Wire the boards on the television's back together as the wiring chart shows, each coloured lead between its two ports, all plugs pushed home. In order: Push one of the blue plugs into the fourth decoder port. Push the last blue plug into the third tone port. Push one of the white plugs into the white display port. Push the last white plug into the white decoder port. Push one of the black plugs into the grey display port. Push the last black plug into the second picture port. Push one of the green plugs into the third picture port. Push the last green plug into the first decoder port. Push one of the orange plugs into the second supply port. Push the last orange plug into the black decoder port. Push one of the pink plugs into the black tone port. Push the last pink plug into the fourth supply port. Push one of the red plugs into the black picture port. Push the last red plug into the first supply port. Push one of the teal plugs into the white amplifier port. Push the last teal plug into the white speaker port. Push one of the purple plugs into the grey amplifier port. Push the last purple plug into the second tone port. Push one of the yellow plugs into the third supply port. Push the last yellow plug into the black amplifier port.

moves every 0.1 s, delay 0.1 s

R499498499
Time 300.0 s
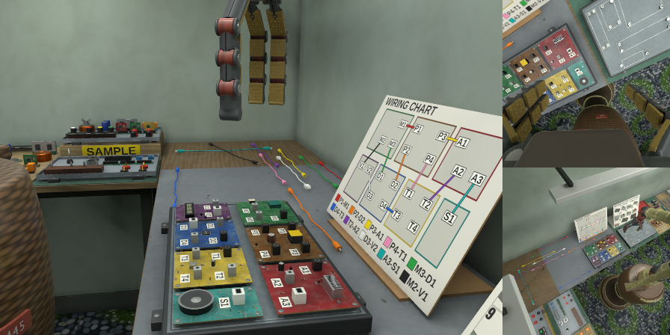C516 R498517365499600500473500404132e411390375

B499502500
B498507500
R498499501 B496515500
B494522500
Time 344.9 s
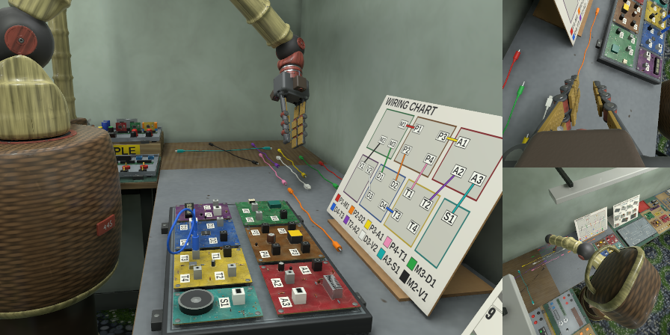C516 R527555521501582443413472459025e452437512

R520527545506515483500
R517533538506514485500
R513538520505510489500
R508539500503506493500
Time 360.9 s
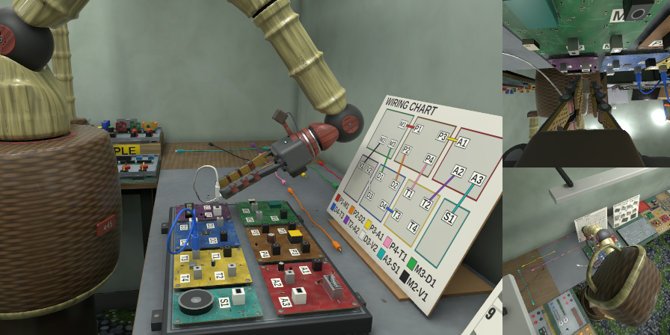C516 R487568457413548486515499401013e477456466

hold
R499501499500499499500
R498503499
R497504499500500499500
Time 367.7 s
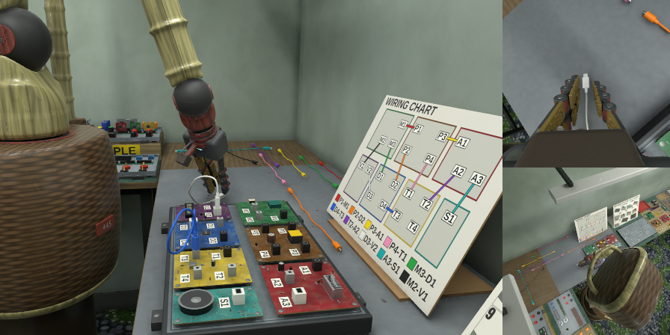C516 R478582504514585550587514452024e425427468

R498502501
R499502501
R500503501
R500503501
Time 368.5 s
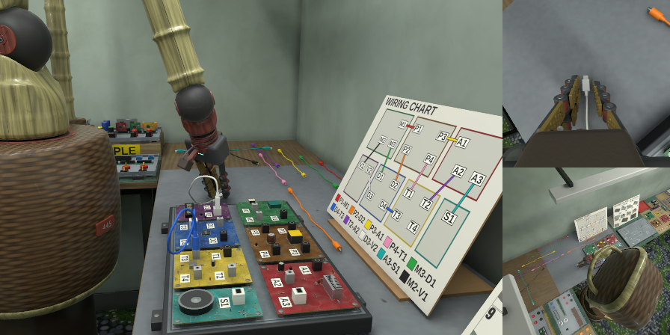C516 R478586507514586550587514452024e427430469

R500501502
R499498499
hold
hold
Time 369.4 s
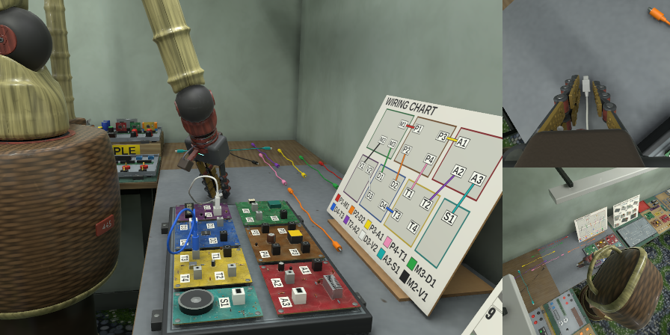C516 R478586507514586550587514452024e427430469

hold
R499501500
hold
hold
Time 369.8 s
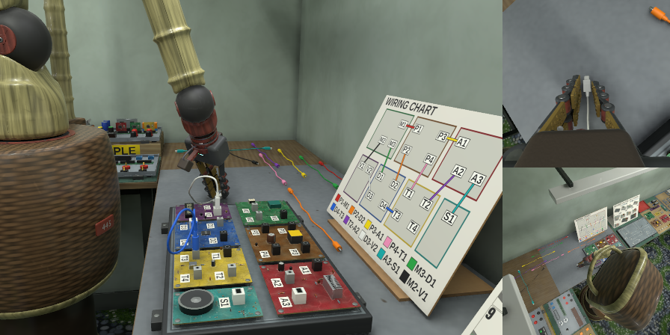C516 R478586507513586550587515452018e428430470

hold
hold
R500490497
R499478495500500499500
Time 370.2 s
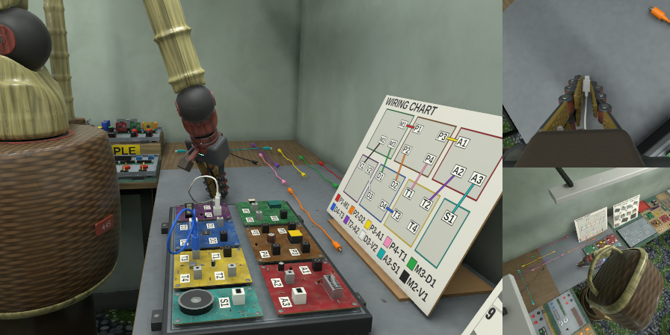C516 R478586507513586550587515452013e428430470

R497465489502500502500
R497459482504501505500
R498457469506502511500
R498459458508502518500
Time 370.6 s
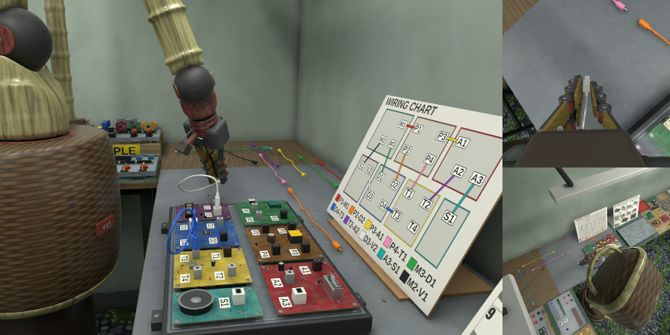C516 R478573502512585552586517451013e423420466

R498461453507502523500
R497463453505502527500
R497464456500502529500
R497466458496502531500
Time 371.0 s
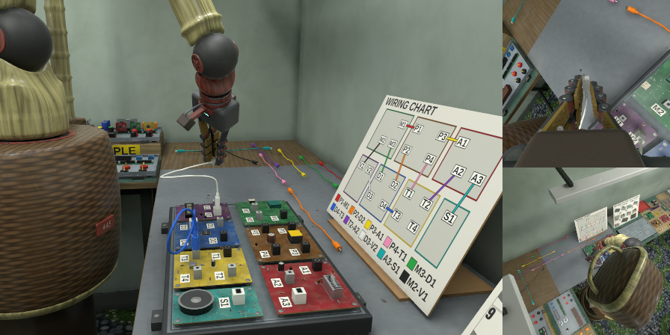C516 R478556483490579560574547451013e429413455

R497467461491502531500
R498469463488502530500
R498470465484502529500
R497471465481501528500
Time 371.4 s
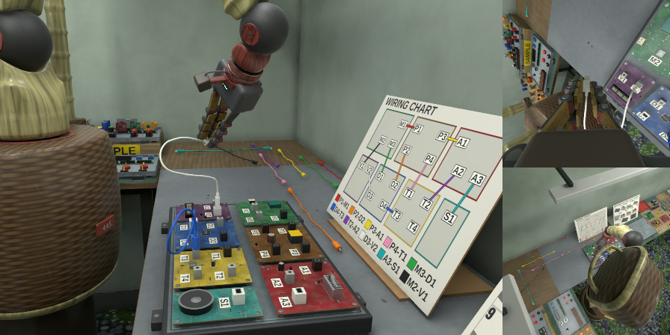C516 R477542466458574552546567441013e438412450

R497472466479501526500
R497475466477502524500
R497483464474502522500
R497495464473502520500
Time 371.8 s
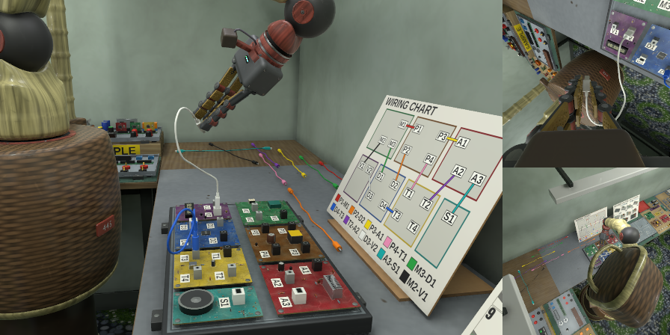C516 R477530452433566533519558421013e446415449

R497517473472501518500
R498538484472501516500
R499552493477500512500
R499557496483500508500
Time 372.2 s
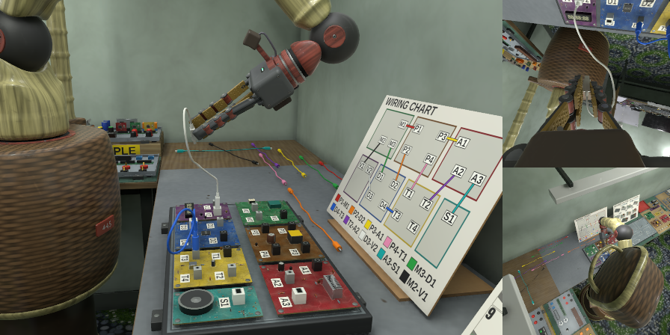C516 R476537440417555510505525403013e459427450

R497554497490500504500
R497548497
R498537497
R498525498
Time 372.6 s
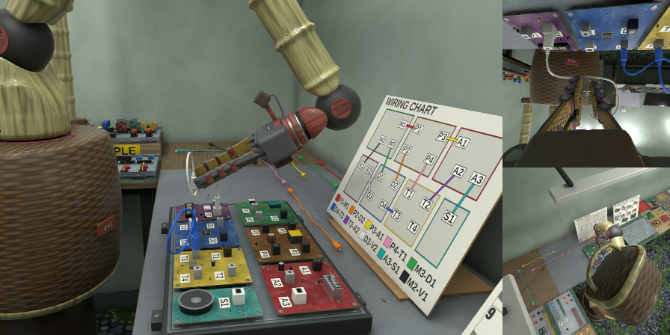C516 R477560439412548502503509401013e471445450

R498512499
hold
R499499499
hold
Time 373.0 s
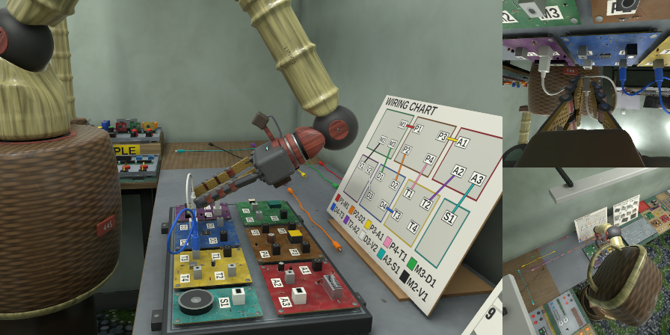C516 R476567439413549501504509400013e473449450

hold
R498501500499500499500
R498503500498500499500
R497504500498500499500
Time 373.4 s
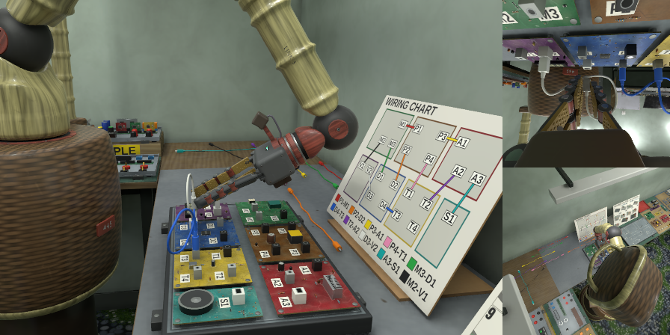C516 R476567439413549501504509400013e473449450

R498504500498501499500
R498504499
R498504499
R498503499
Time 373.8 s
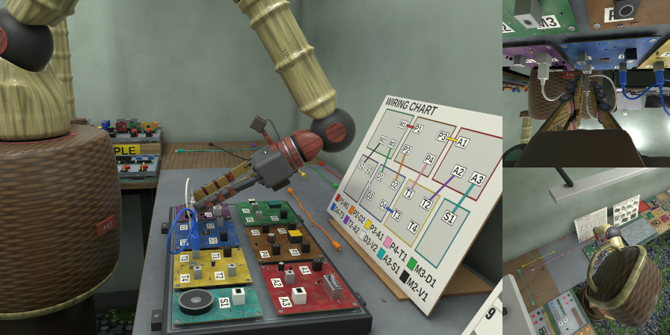C516 R476570439414550501503506400013e473450450

R499503500
R499503500
R499504500
R499505499
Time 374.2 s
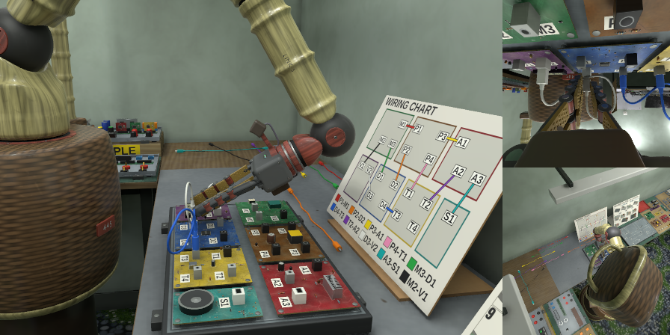C516 R476571439413550500503506400013e474452450

R499506499
R499506499
R498508500
hold
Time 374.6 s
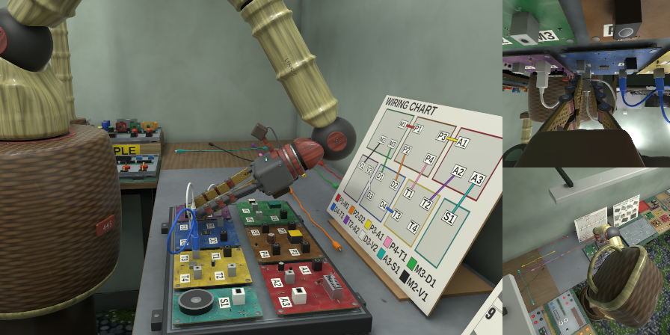C516 R476573439413549501503506400013e475454449

hold
R498501499
R499499499500500498511
R499498499
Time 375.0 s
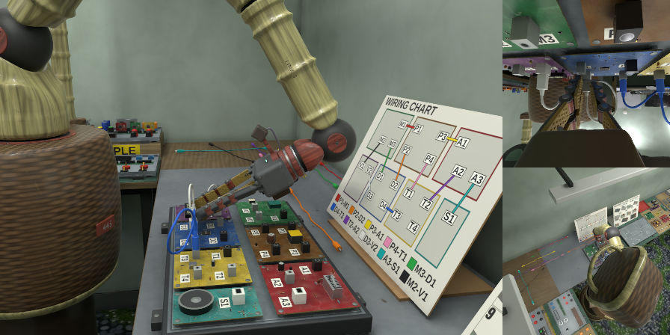C516 R476573439413549500503506400013e475454450

hold
hold
hold
hold
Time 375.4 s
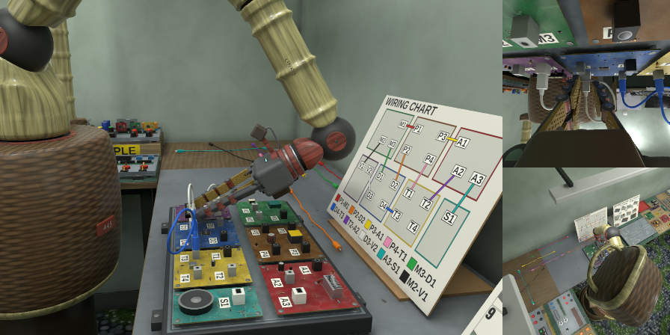C516 R476573439413550500503506400024e474453450

R500497500
R506492499
R513485499
R518473499
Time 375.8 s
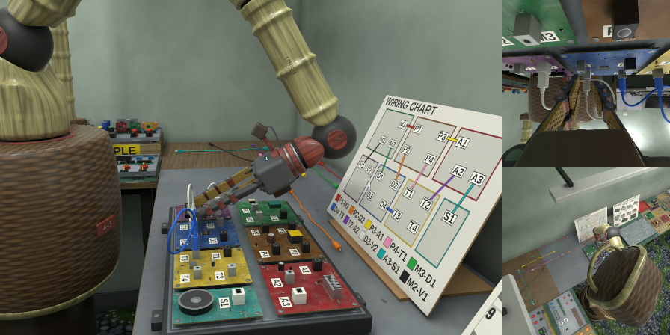C516 R477572439414550500503506400024e474453450

R519461500
R514447500
R506438500499500500500
R501435504493499498500
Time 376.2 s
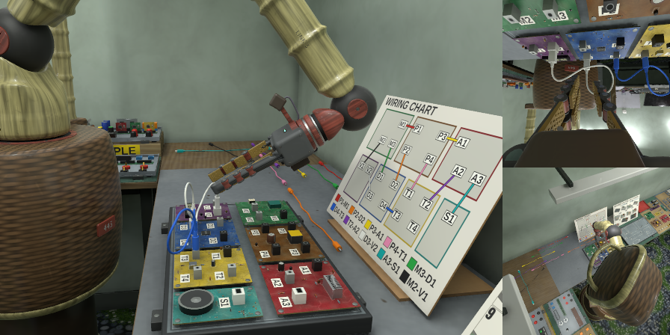C516 R485556439414551500503506400024e472445451

R499438512486498495500
R500451530482498493500
R501467546480498493500
R502484556479498492500
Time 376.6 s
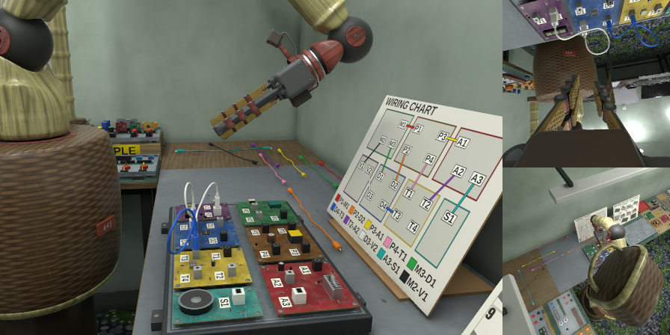C516 R486531445418556489505488401024e461426460

R502494559479499489500
R501500559480500487500
R500503558481500485500
R499506557482500482500
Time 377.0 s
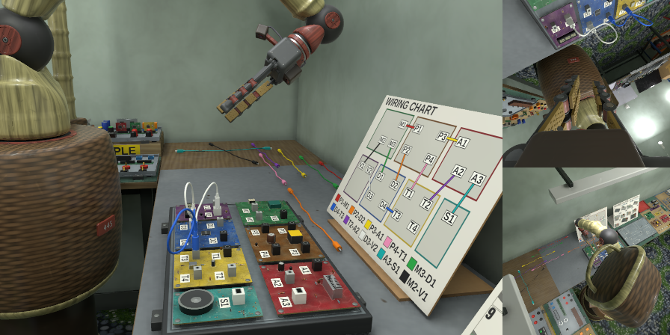C516 R488528471428562467503456410024e454420479

R499509556484501480500
R500511556485501479500
R500513555486502478500
R499514555488502476500
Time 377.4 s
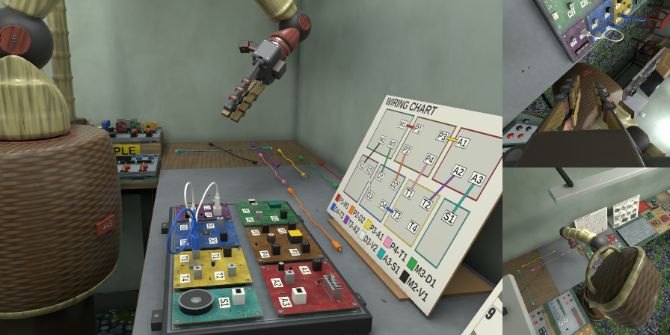C516 R488532496448569449487435425024e447419497

R499514554491502475500
R499514555493503474500
R499514555495503473500
R499514555498503473500
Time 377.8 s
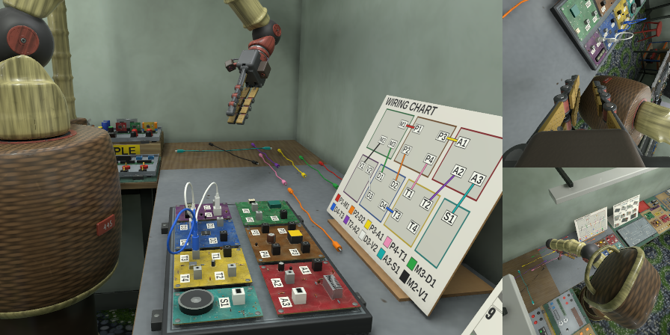C516 R488538520473574438460433437024e440422512

R499515554500503474500
R500515555503504474500
R500515556505504474500
R500515556508503475500
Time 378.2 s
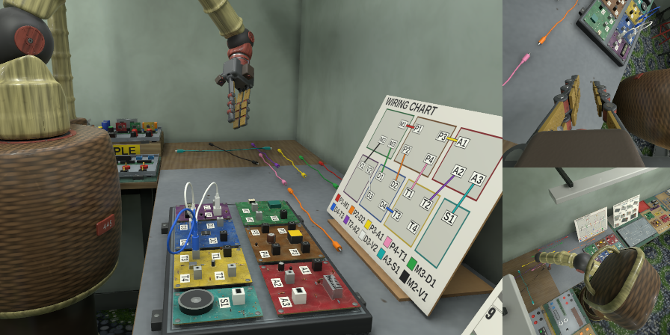C516 R488545545500578437434453441024e432426525

R500515555510503477500
R500515556511504479500
R501516557512504480500
R502517557514503482500
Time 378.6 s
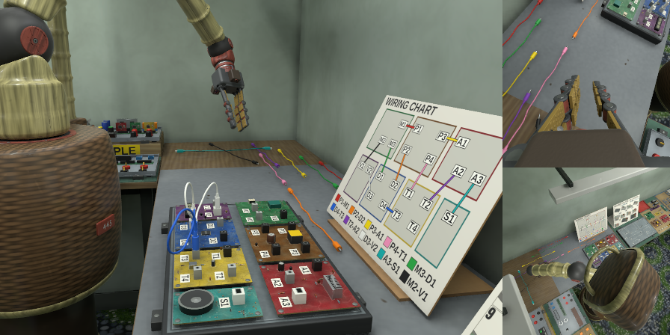C516 R489552570525580446420486442024e425432536

R502520557515502484500
R503526553515502486500
R504533545514502489500
R510538526511501492500
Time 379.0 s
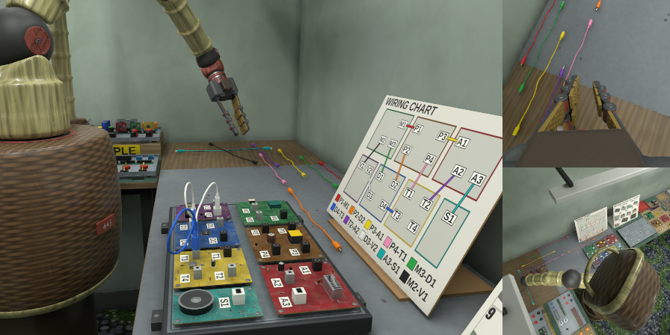C516 R490562595543581460417517446024e421443546

R515539508508501494500
R515532496
R512521493
R507509494
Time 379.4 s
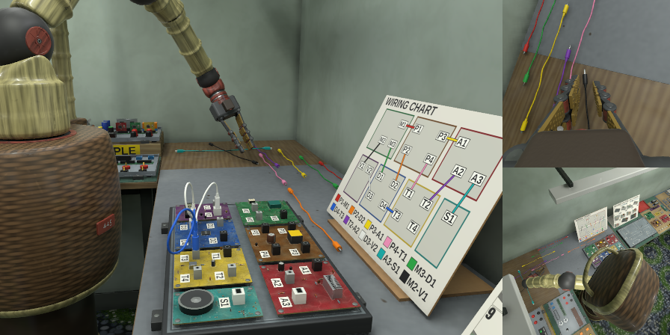C516 R495578602549581468418530451024e423454551

hold
R499498499
hold
hold
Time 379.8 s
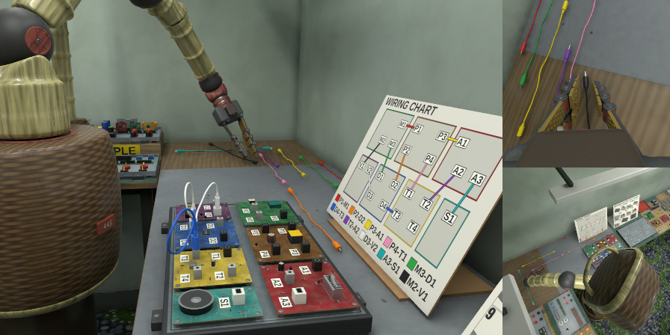C516 R497581601549582469418530451024e425456550

R501499498502499500500
R502500497
R502501496502500500500
R502502498
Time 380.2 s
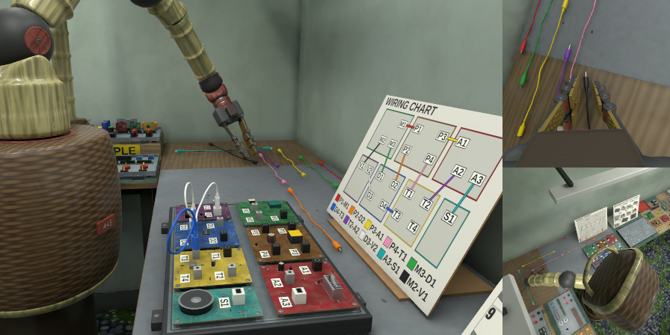C516 R497581600549582471419531451024e425455549

R502502499
R501503499
R501503499
R501502498
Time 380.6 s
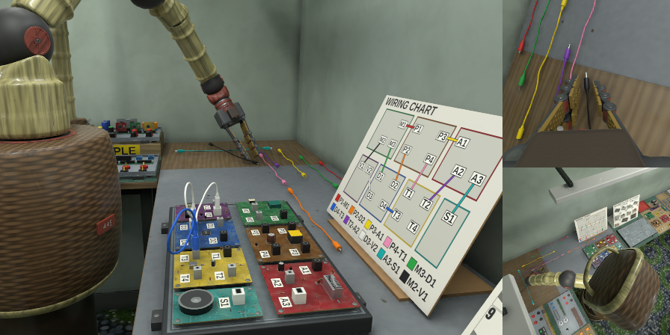C516 R499583600549583472419531451024e426456549

R501501498
R501501497
R502501496
R502501496
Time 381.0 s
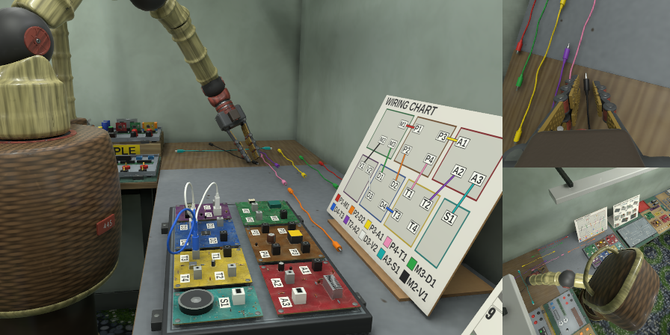C516 R500585599549582472419531451024e427458550

R501501496
R501501496
R502502496
R498498500
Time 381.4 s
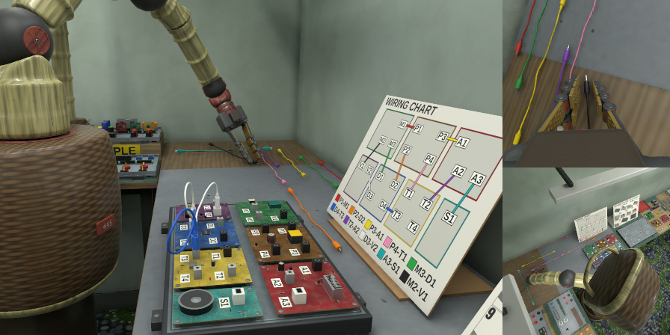C516 R500586598549583472419531451024e427458549

R498498500
hold
hold
hold
hold
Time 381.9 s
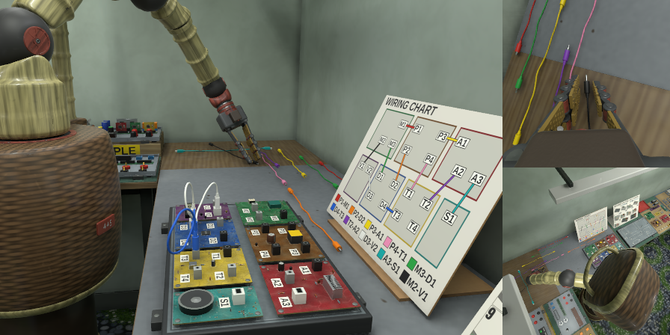C516 R500586599549583472419531451024e427458549

R498500499500500500484
R498501499
R499501499
hold
hold
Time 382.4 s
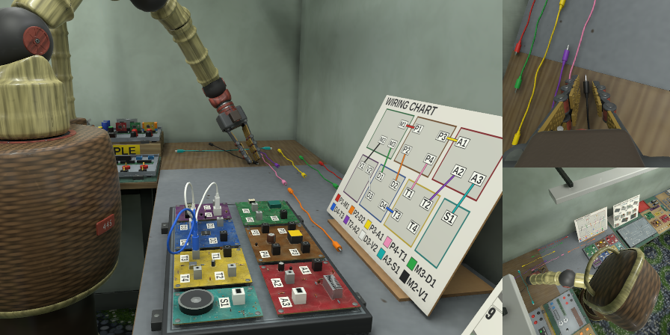C516 R500586598549583471418531451024e427458549

hold
hold
hold
R498491499
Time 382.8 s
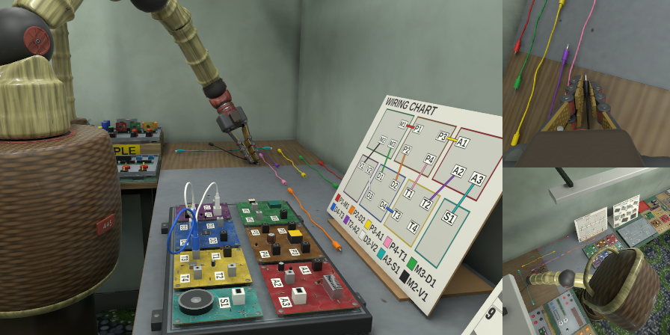C516 R500586599549583471418531451011e427459549

R498483500500500499497
R497474502500500499497
R495469504
R493462509
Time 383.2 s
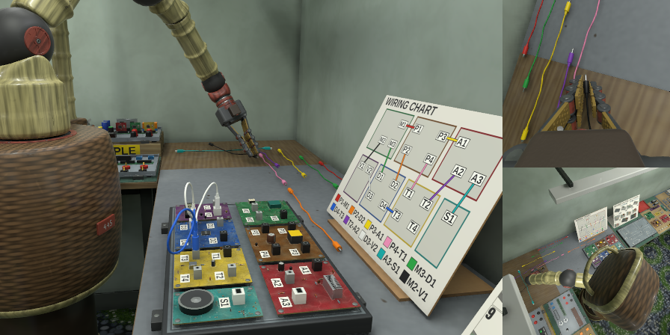C516 R500579599549582472419532451011e426454548

R491456514499500501500
R488450518497498504500
R486446521496495507500
R486442523495493509500
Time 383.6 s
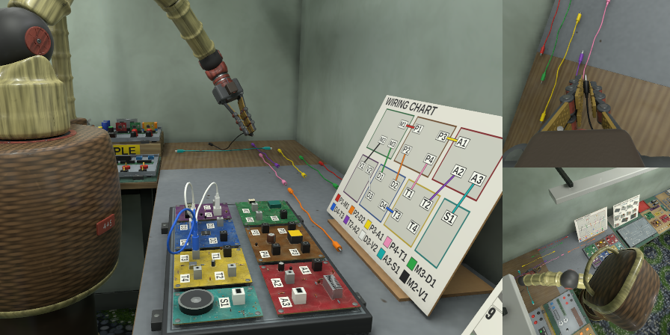C516 R496560606547583471419527448011e422445547

R486439524495492510500
R485439524495491512500
R485439524495490513500
R485439521496489513500
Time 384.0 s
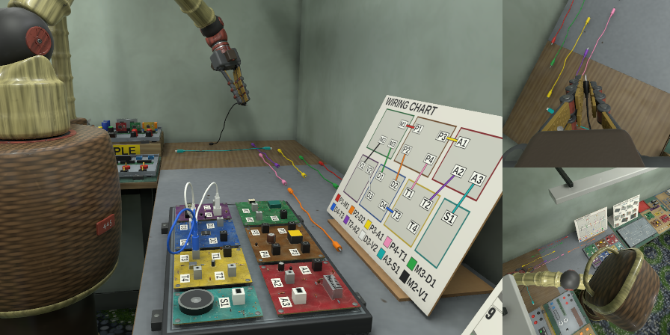C516 R490534617537588470424511436011e420438547

R485439516498488513500
R484438504499486513500
R484440489499486513500
R486451470501486513500
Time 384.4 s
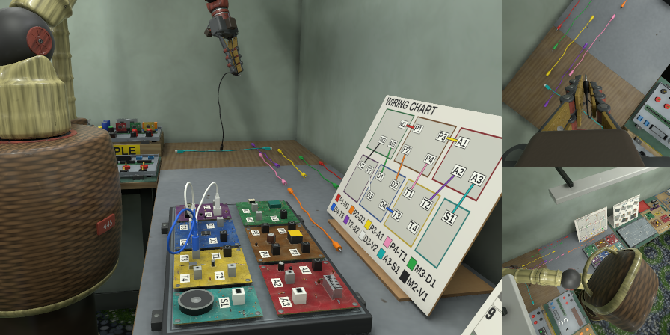C516 R484509622525593474437495423011e419431546

R489464456502486512500
R492478445502485511497
R494489441503485510497
R496497438504485509497
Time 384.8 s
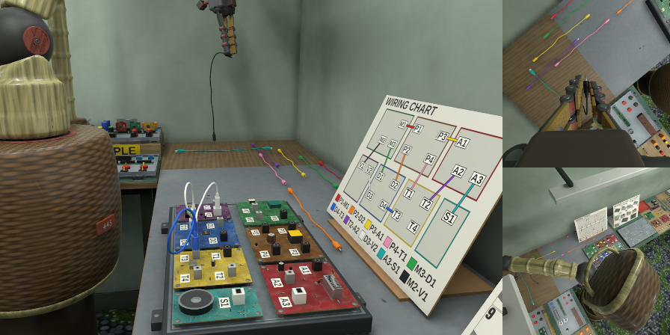C516 R480496602515597481457489410011e416413528

R497500436505485508497
R497501435505485507497
R497500435505485506497
R497501437505487505497
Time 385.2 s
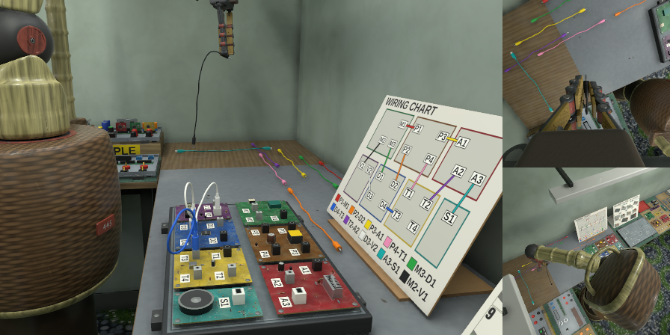C516 R479497575507599492480494402011e410400504

R497503439504488504500
R497505444503491502500
R497508451502494501500
R497509459
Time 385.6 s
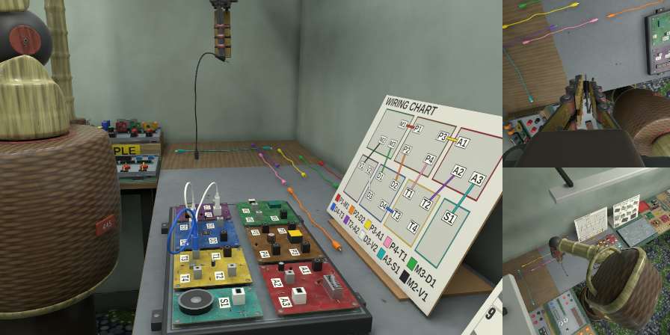C516 R478499549502600501496501400011e402394486

R498510467499499501500
R498508475
R498507480
R498503488
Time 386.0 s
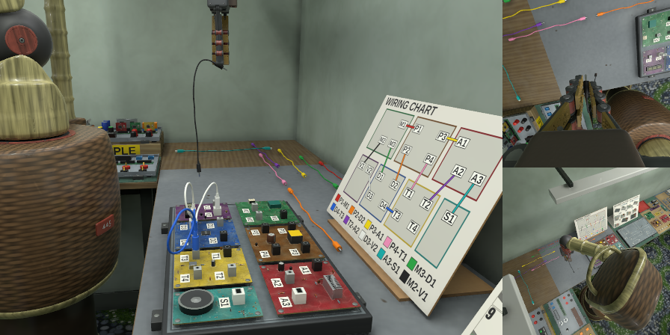C516 R478504536501600501498501400011e398393479

R498500494
hold
R499498500
hold
